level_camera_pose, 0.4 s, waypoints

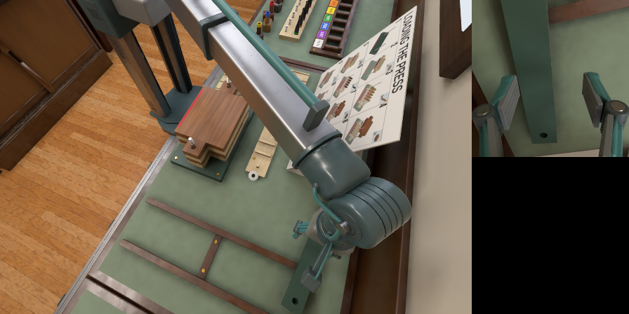R 149 511 43, -4 100 -8, -84 1 55, 62. Base. Camera 580, -4 89 45, 100 4 0
R537628261496600492416501555062 B500500500

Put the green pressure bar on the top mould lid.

R537627261496600492416501555062 B505469520
